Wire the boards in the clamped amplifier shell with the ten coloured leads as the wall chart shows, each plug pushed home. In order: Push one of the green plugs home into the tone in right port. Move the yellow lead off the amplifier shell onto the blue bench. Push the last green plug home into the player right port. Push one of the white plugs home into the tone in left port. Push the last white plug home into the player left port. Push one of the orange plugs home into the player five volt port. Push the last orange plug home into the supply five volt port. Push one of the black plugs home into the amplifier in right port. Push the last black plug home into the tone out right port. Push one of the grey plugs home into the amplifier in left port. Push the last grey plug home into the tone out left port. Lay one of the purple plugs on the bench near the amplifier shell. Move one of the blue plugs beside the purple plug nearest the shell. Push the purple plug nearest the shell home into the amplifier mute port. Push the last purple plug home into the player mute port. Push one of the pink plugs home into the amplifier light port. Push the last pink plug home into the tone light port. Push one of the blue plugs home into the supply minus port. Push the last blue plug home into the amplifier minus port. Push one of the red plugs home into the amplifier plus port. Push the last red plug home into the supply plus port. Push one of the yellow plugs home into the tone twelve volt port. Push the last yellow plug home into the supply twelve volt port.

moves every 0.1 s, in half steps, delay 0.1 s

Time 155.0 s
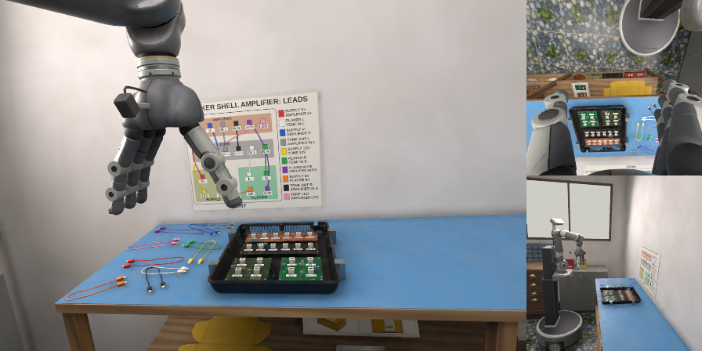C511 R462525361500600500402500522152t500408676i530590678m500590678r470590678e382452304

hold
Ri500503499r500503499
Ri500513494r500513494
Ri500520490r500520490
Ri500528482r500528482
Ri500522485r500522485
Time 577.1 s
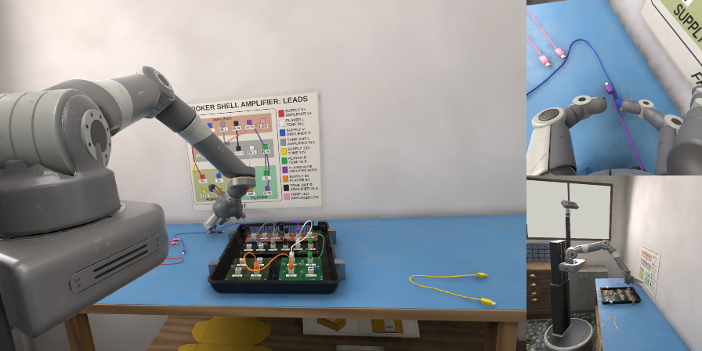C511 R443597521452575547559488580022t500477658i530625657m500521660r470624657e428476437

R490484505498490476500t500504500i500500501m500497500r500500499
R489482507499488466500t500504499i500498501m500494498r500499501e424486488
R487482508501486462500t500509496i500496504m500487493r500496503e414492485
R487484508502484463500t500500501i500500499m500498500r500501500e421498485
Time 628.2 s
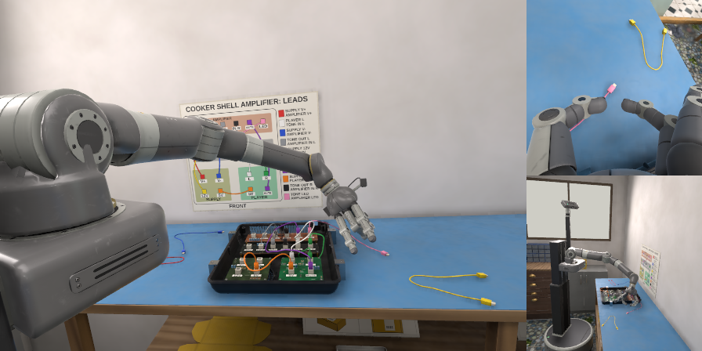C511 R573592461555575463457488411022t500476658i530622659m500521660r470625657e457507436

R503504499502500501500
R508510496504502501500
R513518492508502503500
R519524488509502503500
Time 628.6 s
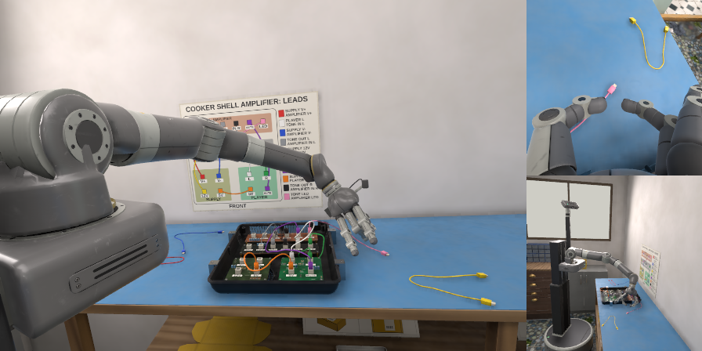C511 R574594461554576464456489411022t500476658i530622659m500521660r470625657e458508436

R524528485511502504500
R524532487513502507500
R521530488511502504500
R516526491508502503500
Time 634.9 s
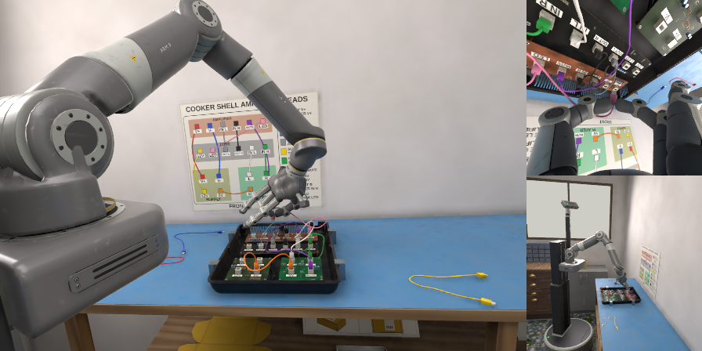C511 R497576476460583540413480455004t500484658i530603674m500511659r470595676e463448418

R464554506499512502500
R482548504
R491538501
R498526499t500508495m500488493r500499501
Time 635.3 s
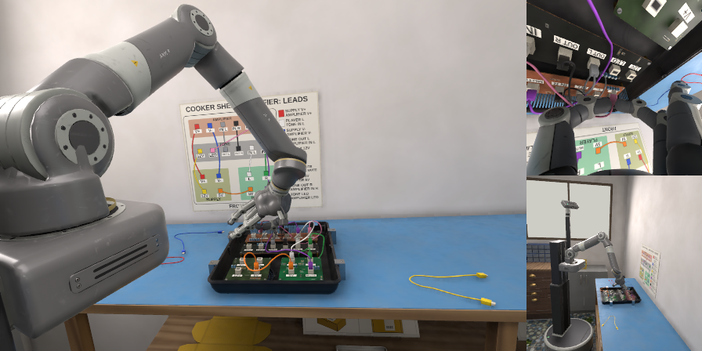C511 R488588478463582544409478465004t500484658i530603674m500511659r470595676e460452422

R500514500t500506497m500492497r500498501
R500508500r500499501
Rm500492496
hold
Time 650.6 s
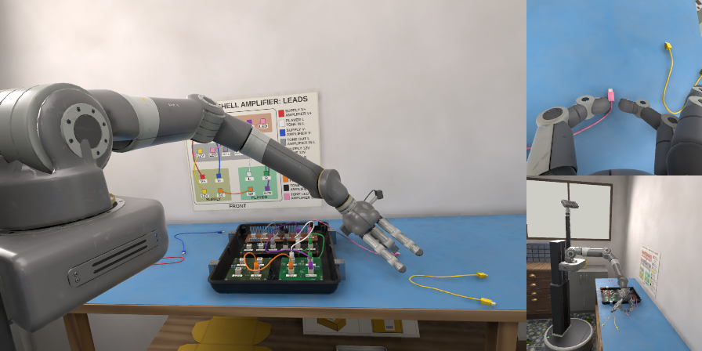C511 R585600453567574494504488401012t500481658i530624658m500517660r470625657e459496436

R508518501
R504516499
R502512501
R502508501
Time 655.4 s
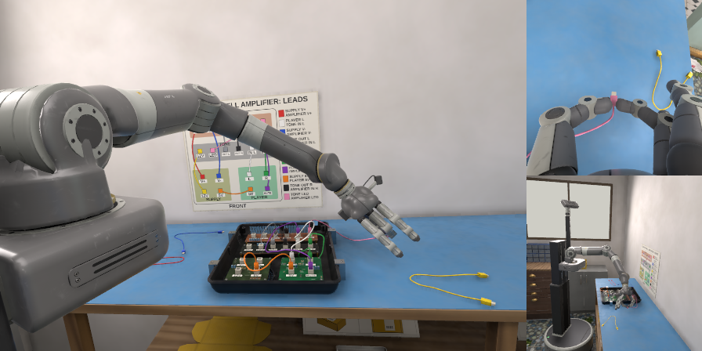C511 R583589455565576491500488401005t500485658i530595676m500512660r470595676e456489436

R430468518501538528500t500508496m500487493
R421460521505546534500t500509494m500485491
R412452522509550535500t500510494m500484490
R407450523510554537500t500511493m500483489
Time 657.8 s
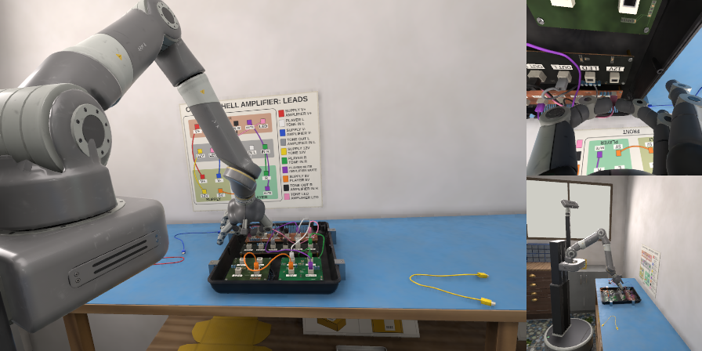C511 R479591478496584554401491507004t500484658i530595677m500512660r470595676e440445424

hold
hold
R500502500r500501500
R500508500499502497500
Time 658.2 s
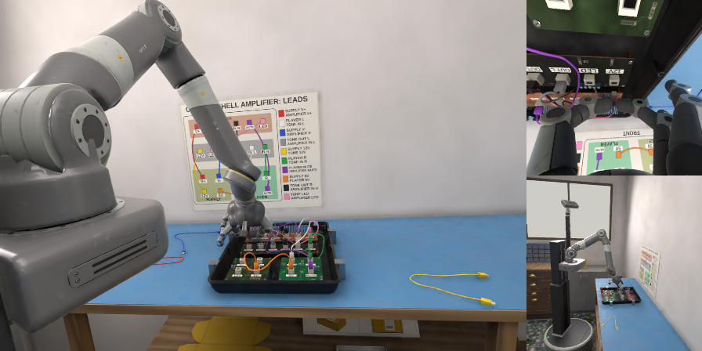C511 R478592478496584553401491507004t500485659i530594677m500512660r470593677e440445424

R498514499499502496500
R498516499
R501514498499502497500
R500506494492502499500
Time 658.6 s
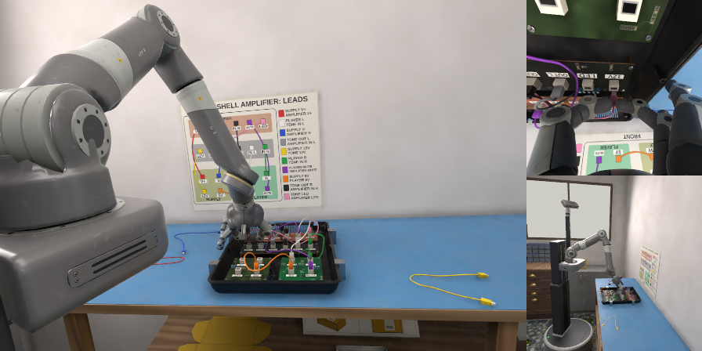C511 R478595478498585553401493508004t500485659i530594677m500512660r470595676e439447426

R499498491485502499500
R499494491482502498500t500506496i500501500m500491495
R498494493482502498500
R498496493482502498500m500492495
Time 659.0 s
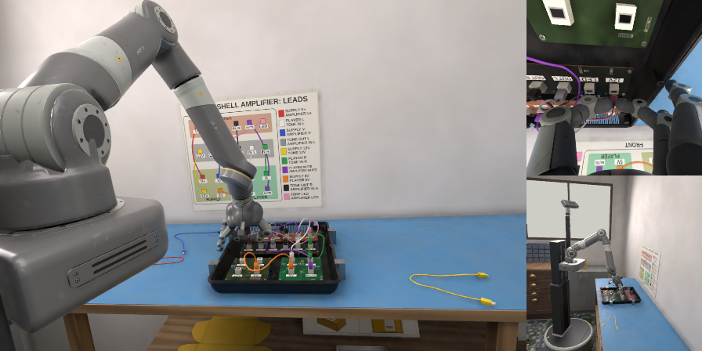C511 R478595476500590544401496510004t500485659i530594677m500512660r470595676e438446424

R498496493479502499500
R499496491479502499500
R500496494484502498500m500491495
R499498496490500499500
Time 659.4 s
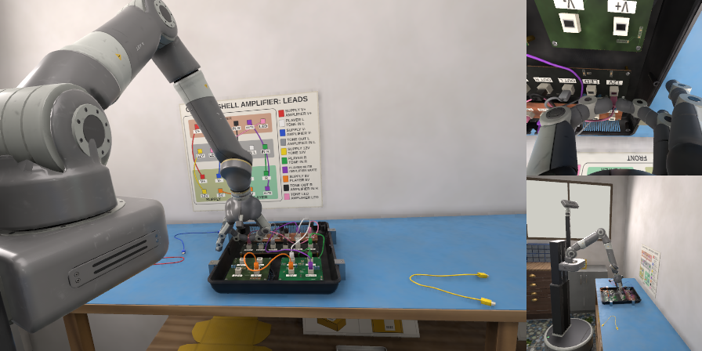C511 R478594474502595530401498512004t500485658i530595677m500512661r470595676e439443423

hold
R500500500498500499500
R500500500
hold
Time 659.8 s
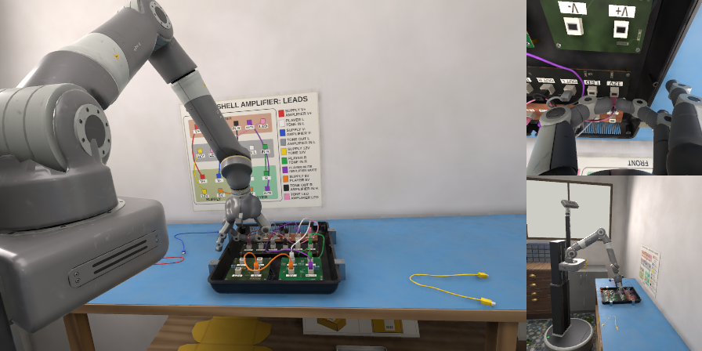C511 R478594474503596527401499512004t500485658i530595677m500512660r470595676e436443423

hold
hold
hold
hold
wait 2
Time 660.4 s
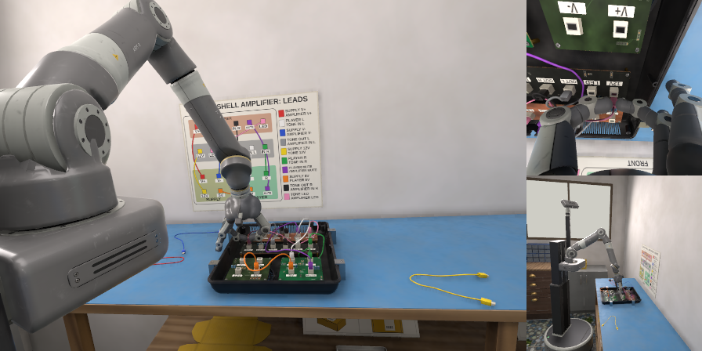C511 R478594474503596527401499512004t500485658i530595677m500512660r470595676e436443423

hold
hold
R499490502
R502482501501500503500
R505480491502494518500
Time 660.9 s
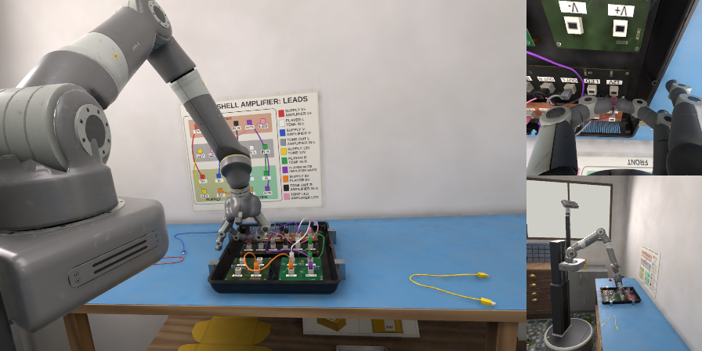C511 R477593474502596527401499512004t500485658i530595677m500512660r470595676e435443423

R513482481503490533500
R529488483503494527500
R540496489t500507496m500489493
R539500492t500506497i500499500m500490495
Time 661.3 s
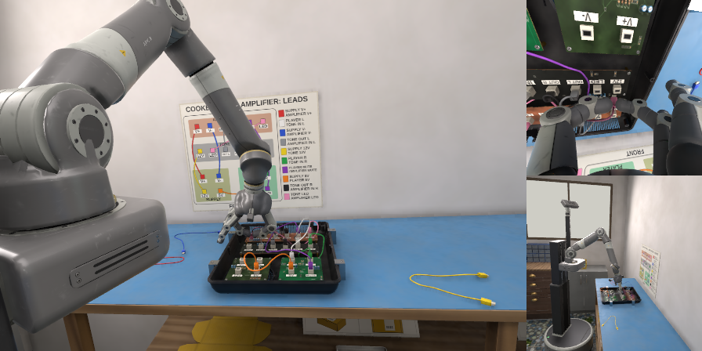C511 R482590471486595529402483508004t500485658i530595677m500512660r470595677e446441420

R538502494t500505497m500492495
R527504497500502494500
R509506499498504487500
Rt500506496i500501499m500491495
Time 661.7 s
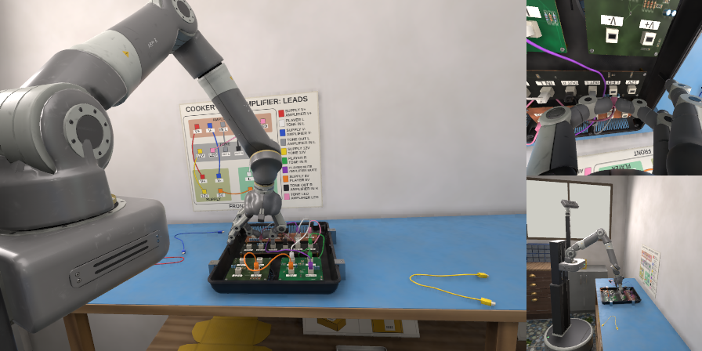C511 R489591470488595529401485509004t500485658i530593677m500512660r470595677e450443421

R496500501499500496500
Rt500506497m500492496
hold
hold
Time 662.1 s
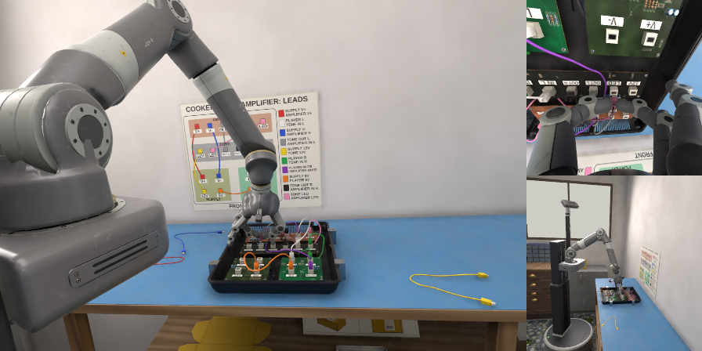C511 R488591470492596528401489509004t500485658i530594676m500512660r470595677e447443421

R502506501
R506510502
R504510501
R500508500
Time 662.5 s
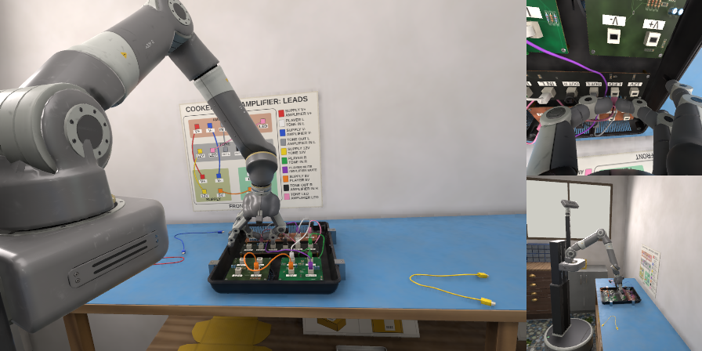C511 R489592470492596528401489509004t500485659i530594676m500512660r470595677e448444422

R500508500
hold
R500506500t500507496m500490495
R500506500t500508495m500488493
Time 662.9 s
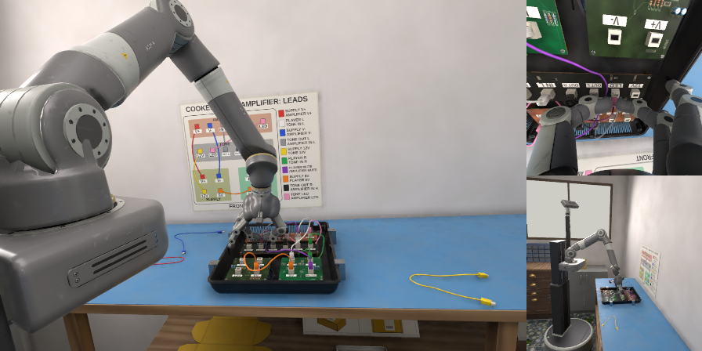C511 R489593470492596528401489509004t500485659i530594676m500512660r470595677e448444422

R500506500t500509494m500486492
Rt500510494m500485491
Rt500511493m500483490
R500506500t500512493m500482490
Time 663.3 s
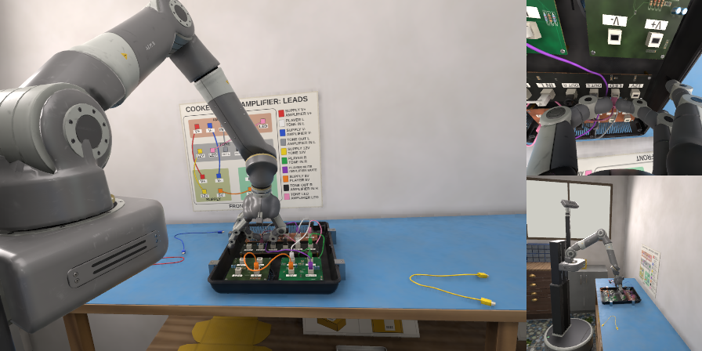C511 R489593470492596529401489509004t500485659i530594676m500512660r470595677e448444422

hold
hold
R500500500
R500494500
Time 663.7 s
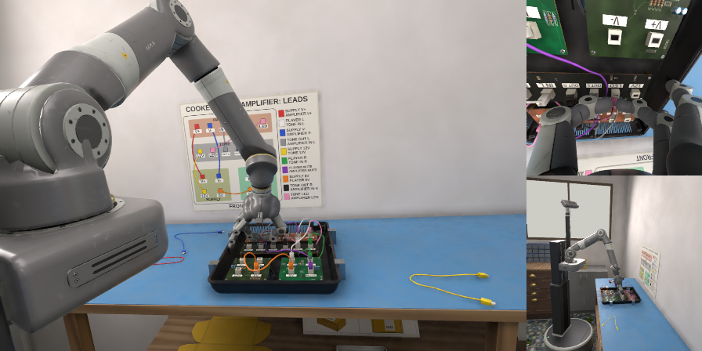C511 R489593470492596529401489509004t500485659i530594676m500512660r470595677e448444422

R500490500
R500488500t500511493m500484490
R500492500t500508495i500499501m500489494r500499500
R500496500t500507496m500491495
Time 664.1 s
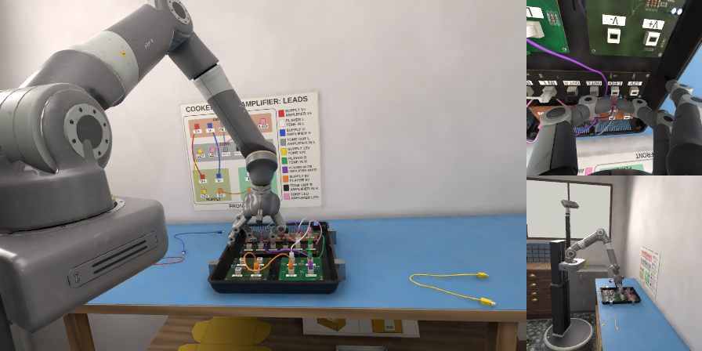C511 R489591470492596528401489509004t500485659i530594676m500512661r470595677e448443421

hold
Rr500501500
Ri500501500
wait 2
R498504499
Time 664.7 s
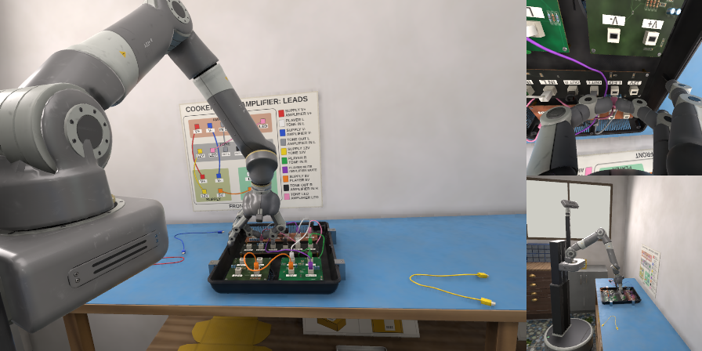C511 R489591470492596528401489509004t500485659i530595677m500512661r470595677e448443421

R497508501
R497510501
R500508500
R500506500
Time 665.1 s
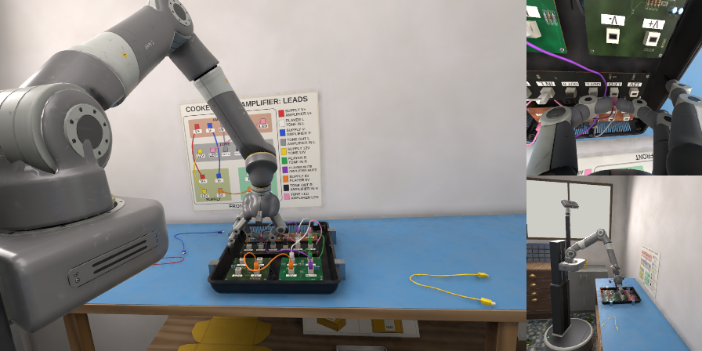C511 R488592470492596528401489509004t500485659i530595677m500512661r470595677e448444422

R500506500
R498508499m500490495
Rt500508495m500488494
Rt500509494m500486492
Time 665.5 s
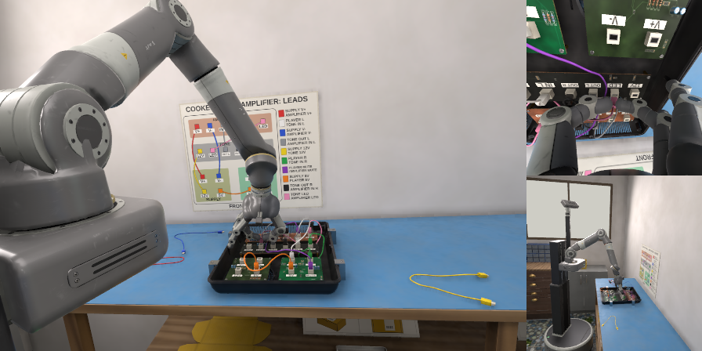C511 R488593470492596529401489509004t500485659i530595677m500512661r470595677e448444422

R500506500t500510493m500485491
Rt500511493m500483490
Rt500512492m500482489
hold
hold
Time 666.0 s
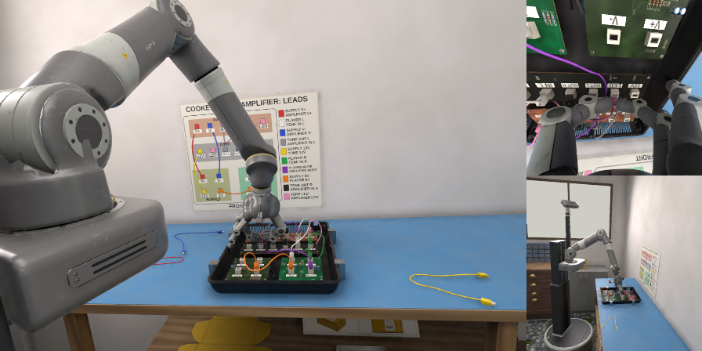C511 R488593470492595529401489509004t500485659i530595677m500512661r470595677e448444422

R499506502496500501500
R499504504489500500500
R499504504485500501500
R499506504485500501500
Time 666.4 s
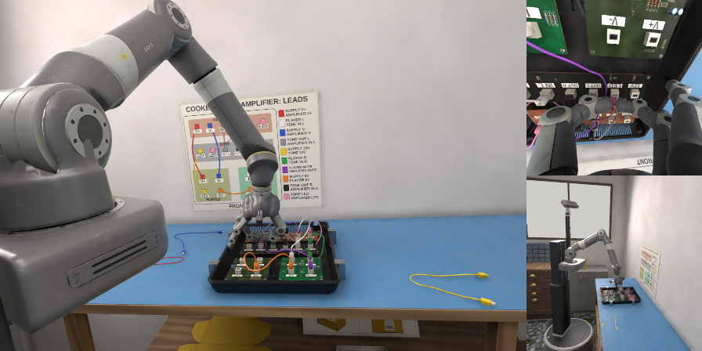C511 R488593471491597524401489510004t500485659i530595677m500512661r470595677e446445423

R499506502487500502500
R499508502491500501500
R500508500496500501500
hold
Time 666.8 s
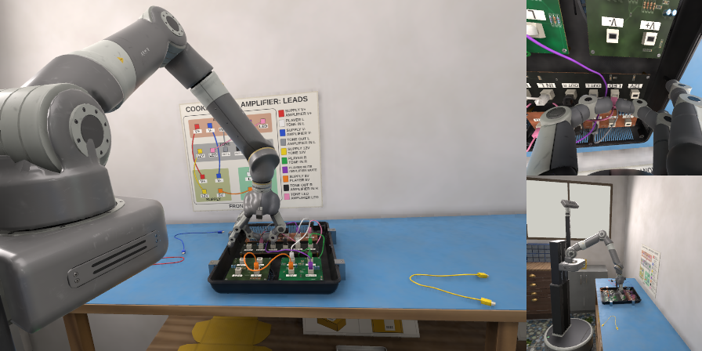C511 R488593471491598516401489511004t500485659i530595677m500512660r470595677e442449426

R498508499497500501500
hold
hold
R496508499493500502500
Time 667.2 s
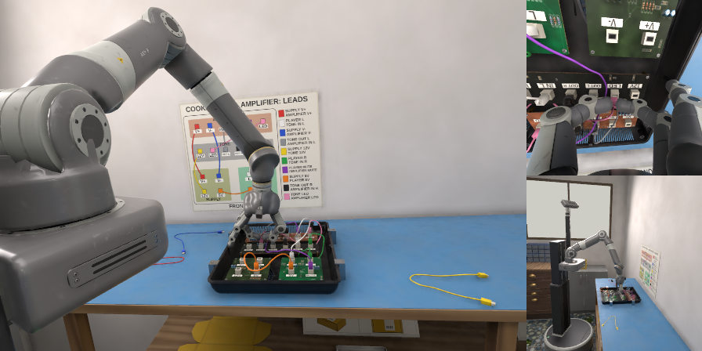C511 R488593471491598515401489511004t500485659i530595677m500512660r470595677e442449426

R496508499485500501500
R494508498483498500500
R492508497485498499500
R493510495487500500500
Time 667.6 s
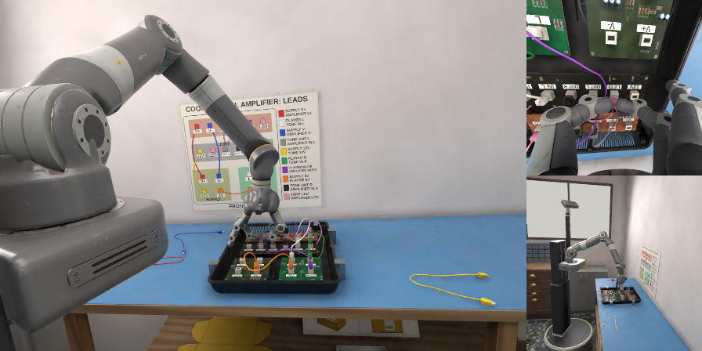C511 R488593471491599507401490512004t500485659i530595677m500512660r470595677e439452428

R493510495491500501500
R495508496494500500500
hold
hold
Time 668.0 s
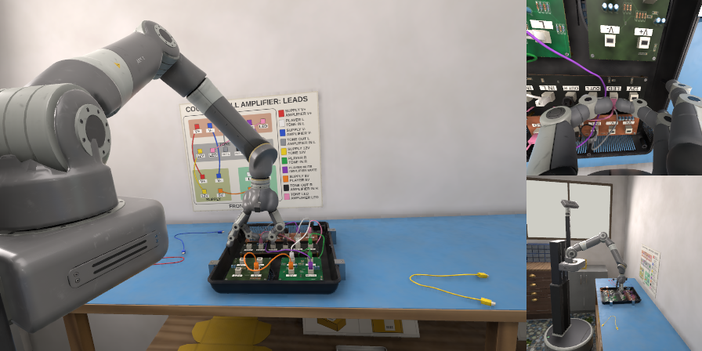C511 R488593471492600501401492513004t500485659i530595677m500512660r470595677e436454430

R493512495t500514491i500500499m500479487r500501499
R492514493t500518488m500474482
R490518492m500473481
R491520495r500499500
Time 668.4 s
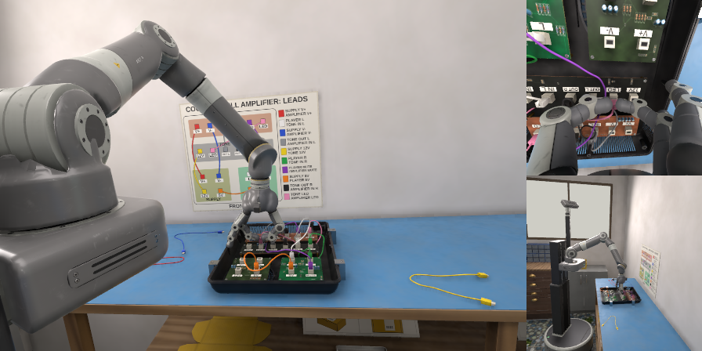C511 R488593470492600502401492513004t500485659i530594676m500512660r470595676e436454430

R492522497r500499500
R492522497i500499501
R492524497
hold
hold
